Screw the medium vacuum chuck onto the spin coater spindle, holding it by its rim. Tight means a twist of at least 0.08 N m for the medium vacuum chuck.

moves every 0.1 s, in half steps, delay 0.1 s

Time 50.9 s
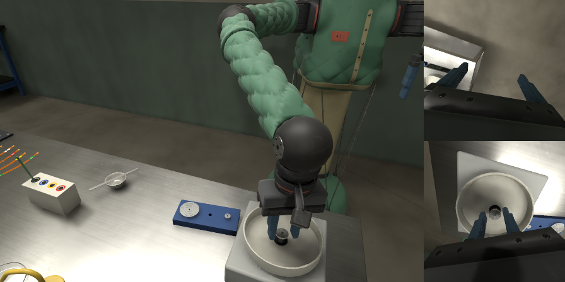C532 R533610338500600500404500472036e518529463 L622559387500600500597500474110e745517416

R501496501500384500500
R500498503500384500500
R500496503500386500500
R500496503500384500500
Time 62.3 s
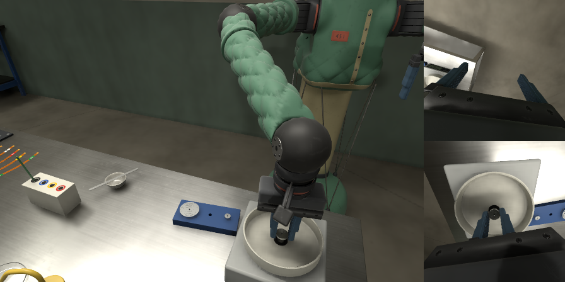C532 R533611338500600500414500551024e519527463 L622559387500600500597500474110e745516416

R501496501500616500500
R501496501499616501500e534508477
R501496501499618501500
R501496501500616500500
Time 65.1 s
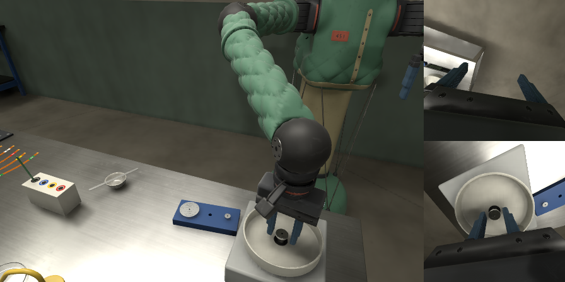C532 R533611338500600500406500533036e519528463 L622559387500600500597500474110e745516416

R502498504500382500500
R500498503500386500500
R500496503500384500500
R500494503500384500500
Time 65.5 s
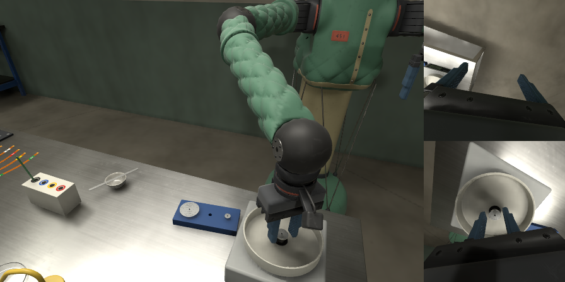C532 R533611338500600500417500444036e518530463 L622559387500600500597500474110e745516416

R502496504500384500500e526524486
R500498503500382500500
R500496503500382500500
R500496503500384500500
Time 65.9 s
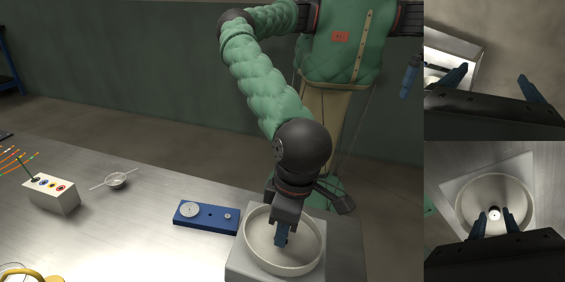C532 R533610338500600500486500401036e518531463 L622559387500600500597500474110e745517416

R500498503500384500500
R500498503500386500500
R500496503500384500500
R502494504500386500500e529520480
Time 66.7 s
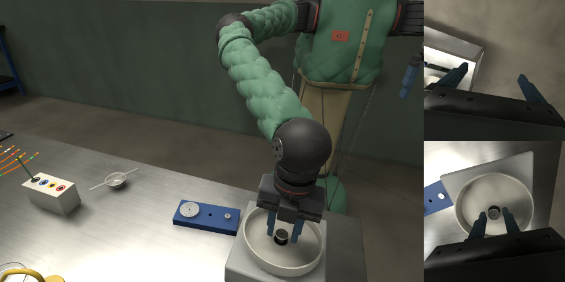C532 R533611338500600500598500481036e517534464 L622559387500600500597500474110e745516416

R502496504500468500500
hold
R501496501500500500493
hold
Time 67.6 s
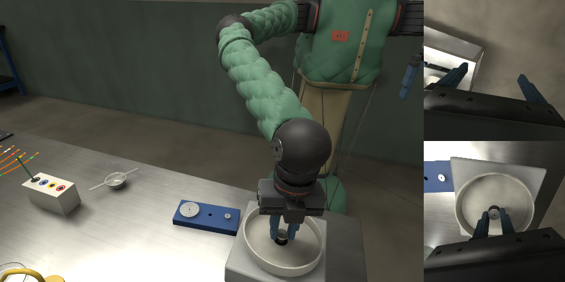C532 R533611338500600500600500493024e517535464 L622559387500600500597500474110e745516416

R501496501499614501500e532508480 Le490510496
R501496501499618499500
R501496501499618499500
R501496501500616500500
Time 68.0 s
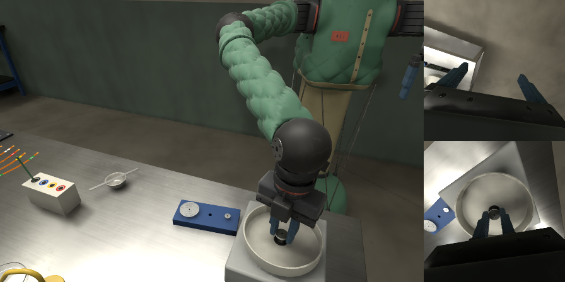C532 R533611338500600500564500423024e517533464 L622559387500600500597500474110e745516416

R501496501499618501500
R501496501499618501500e532508480
R501496501499618501500
R501496501497618500500
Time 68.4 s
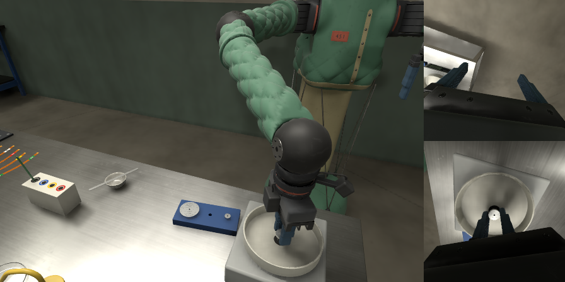C532 R533611338500600501477500403024e518531463 L622559387500600500597500474110e745516416

R501496501497618500500
R501496501499618499500
R503496503500618500500e533512479
R503496503499614501500
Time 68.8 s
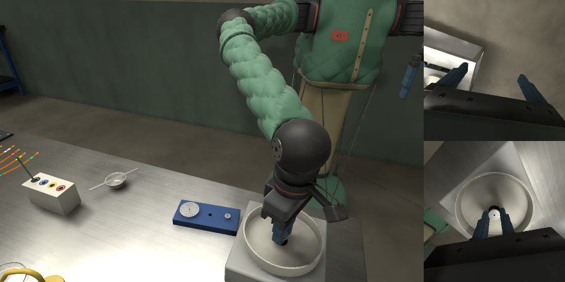C532 R533611338500600500412500453024e518530463 L622559387500600500597500474110e745516416

R503496503499614501500
R503496503500618500500
R503496503500618500500
R503496503500616500500e534510477
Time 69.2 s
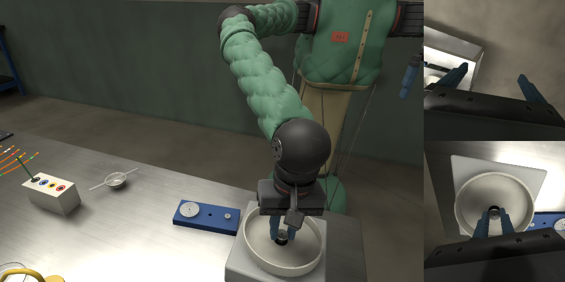C532 R533611338500600500406500533024e519528463 L622559387500600500597500474110e745517416

R503496503500614500500
R503496503500614500500
R503496503500614500500
R503496503500616500500
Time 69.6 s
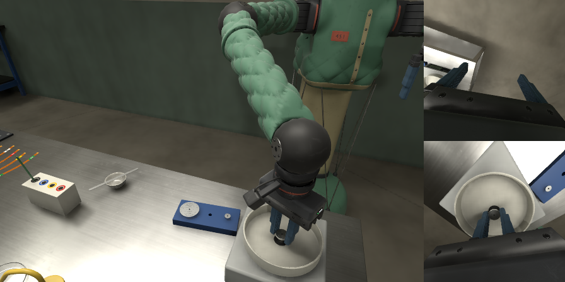C532 R533611338500600500460500592024e520526463 L622559387500600500597500474110e745516416

R503496503500618500500
R503496503500618500500e534512477
R503496503500614500500
R503498503500616500500
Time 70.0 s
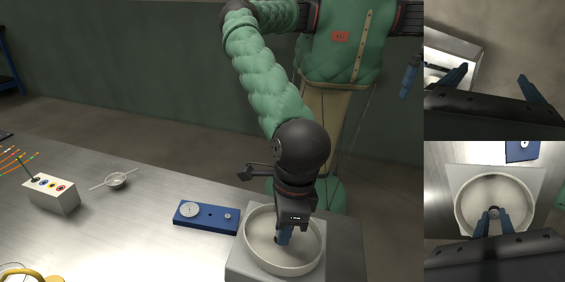C532 R533611338500600500541500591024e521523462 L622559387500600500597500474110e745516416

R503498503500616500500
R503498503500610500500
R503496503500572500500
R503496503500528500500
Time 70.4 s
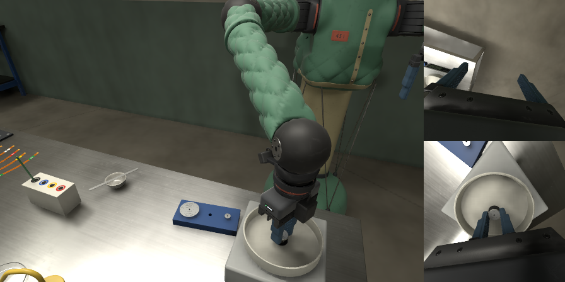C532 R533611338500600500590500543024e522521462 L622559387500600500597500474110e745516416

hold
hold
R503496503500498500512
R503496503500490500500
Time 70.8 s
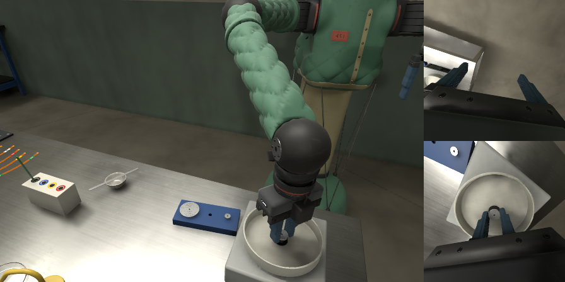C532 R533611338500600500591500541024e522521462 L622559387500600500597500474110e745516416

R503496503500454500500
R500498503500414500500e525532485
R500498503500394500500
R500496503500390500500
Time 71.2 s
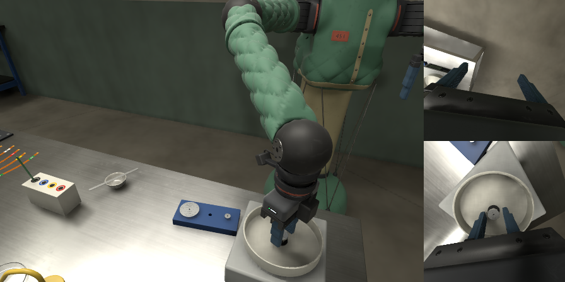C532 R534611338500600500552500586036e522522462 L622559387500600500597500474110e745516416

R499496504500390500500
R497496503499392499500
R500496503499390499500
R500498503499388501500
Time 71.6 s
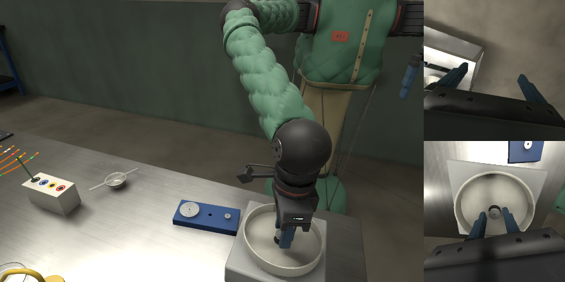C532 R533611338501600500486500599036e520525462 L622559387500600500597500474110e745516416

R502498504499388501500
R500496503500390500500
R500496503500390500500
R500496503500392500500e527528482
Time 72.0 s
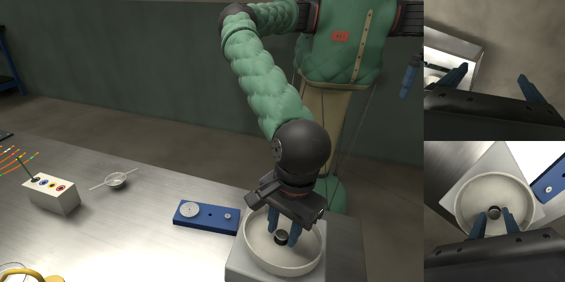C532 R533611338500600500420500560036e519528463 L622559387500600500597500474110e745516416

R502496504500388500500
R503494503500388500500
R502498504500390500500
R500498503500392500500
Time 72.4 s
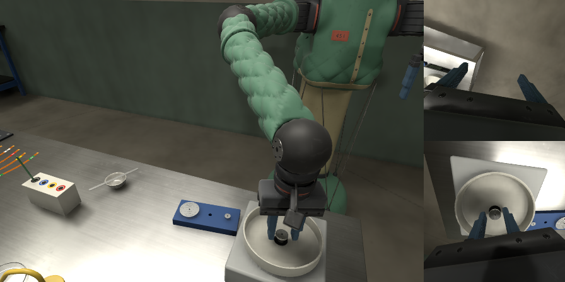C532 R533611338500600501401500485036e518529463 L622559387500600500597500474110e745516416

R500496503499390499500
R500496503499388499500
R500496503500390500500
R500496503499388501500e529522480
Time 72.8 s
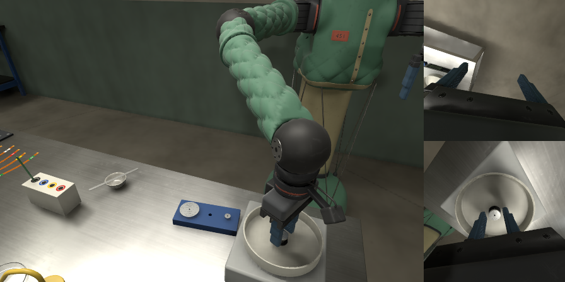C532 R533611338500600500449500414036e518532463 L622559387500600500597500474110e745516416

R500496503499390501500
R500496503500390500500
R500498503500390500500
R500498503500396500493
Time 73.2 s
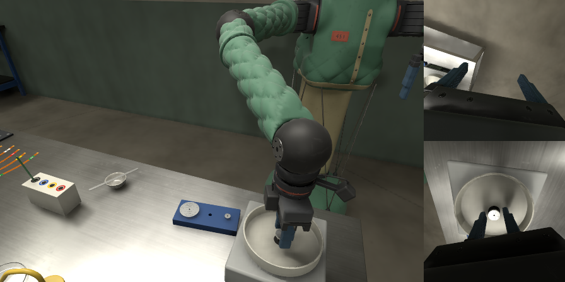C532 R533611338500600500524500403036e517533463 L622559387500600500597500474110e745516416

R500496503500430500500
R502496504500470500500
R502494504500494500493
hold
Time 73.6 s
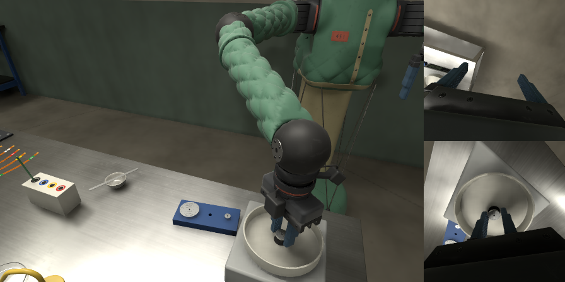C532 R533611338500600500544500410025e517533464 L622559387500600500597500474110e745516416

R501494501500500500493
hold
hold
hold
R501494501500544500500
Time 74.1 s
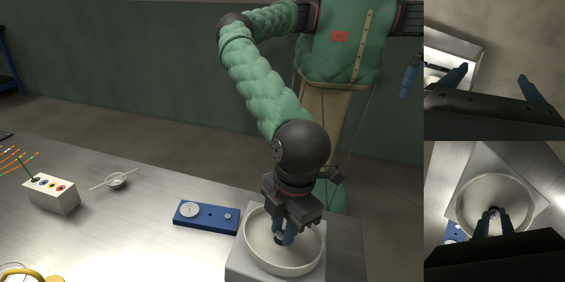C532 R533611338500600500543500410024e517533464 L622559387500600500597500474110e745516416

R501494501500588500500
R501494501499610501500e533508479
R500494503499614501500
R500494503500610500500
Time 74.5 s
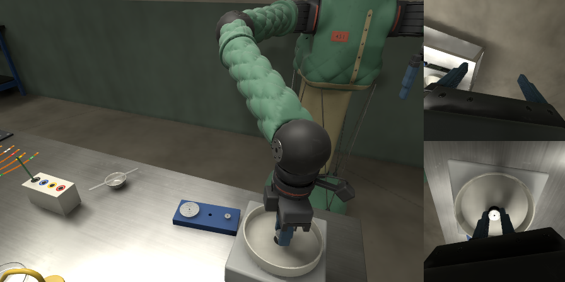C532 R533611338500600500477500403024e518532463 L622559387500600500597500474110e745517416

R500494503500610500500
R501494501499610501500
R501494501500614500500
R503496503500612500500e534512477
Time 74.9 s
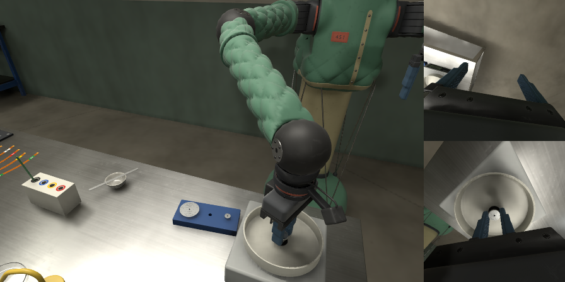C532 R533611338500600500415500448024e518531463 L622559387500600500597500474110e745517416

R502496504499612501500
R502496504499610501500
R502496504500610500500
R502496504500612500500
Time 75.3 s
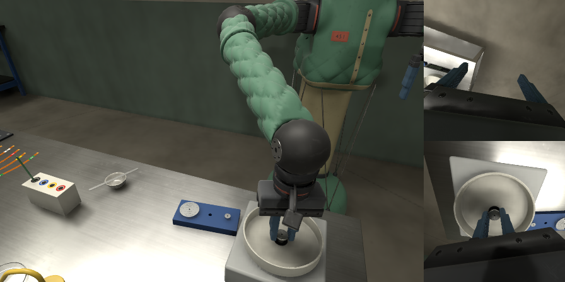C532 R533611338500600500403500523024e518529463 L622559387500600500597500474110e745516416

R503496503500608500500
R503496503500582500500e536512476
R503496503500556500500
R502496504500498500500
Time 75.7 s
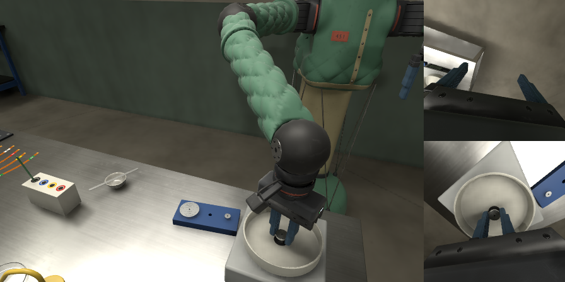C532 R533611338500600500433500574024e519526463 L622558387500600500597500474110e745516416

hold
hold
hold
hold
R502496504500516500500
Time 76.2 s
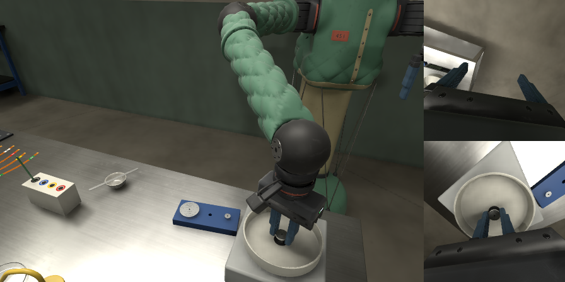C532 R533611338500600500427500569024e519527463 L622559387500600500597500474110e745516416

R502496504500534500500
R502496504501542499500
R502496504501540499500
R502496504500536500500
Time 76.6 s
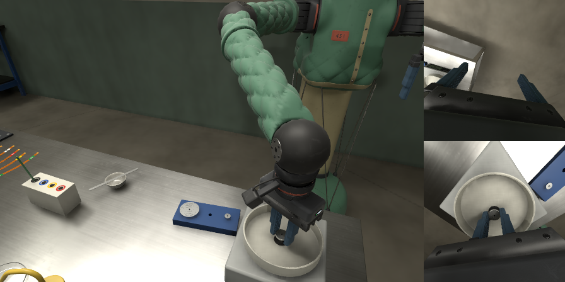C532 R533611338501600500446500584024e519526463 L622559387500600500597500474110e745516416

R500496503499532501500
R500496503500524500504
R500496503500516500500
hold
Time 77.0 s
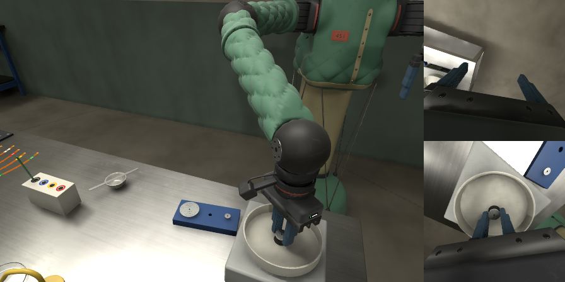C532 R533611338500600500461500592024e519526463 L622559387500600500597500474110e745516416

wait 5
R499496504
hold
hold
R499496504500512500500
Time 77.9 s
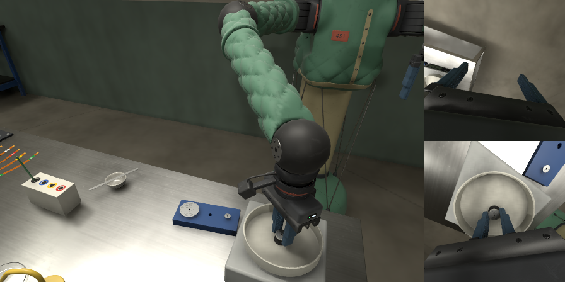C532 R533611338500600500462500592024e519526463 L622559387500600500597500474110e745516416

R499496504500522500500
R499496504500526500500
R499496504500520500500
R499496504501512501500
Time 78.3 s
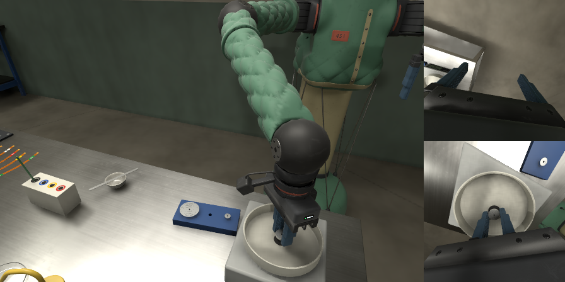C532 R533611338501600500476501597024e519526463 L622559387500600500597500474110e745516416

hold
hold
R499496504500502500525
R499496504500504500500
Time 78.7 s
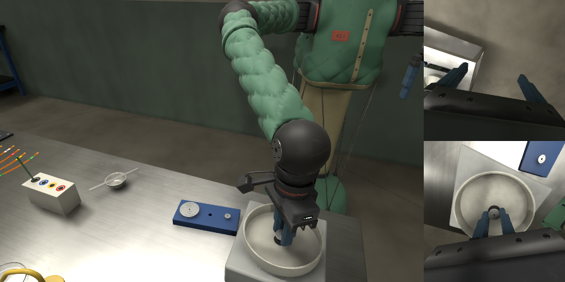C532 R533611338500600500478500598036e519526463 L622559387500600500597500474110e745516416

R499488504
R500478503
R500460503
R500446503
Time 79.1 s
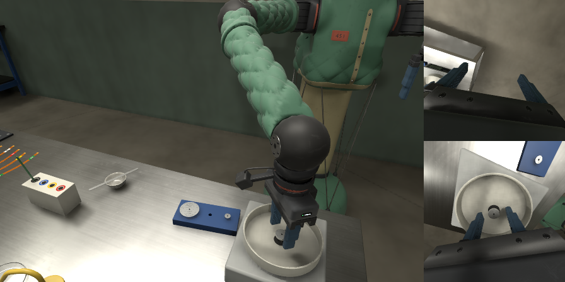C532 R533608338500600500479500598049e519524463 L622559387500600500597500474110e745516416

R501426501
R502414504
R500402503
R500406503
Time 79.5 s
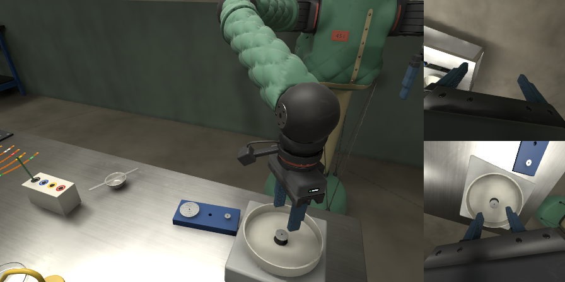C532 R533589338500600500479500598049e518516465 L622559387500600500597500474110e745516416

R500420503
R502444504
R500466503
R500482503
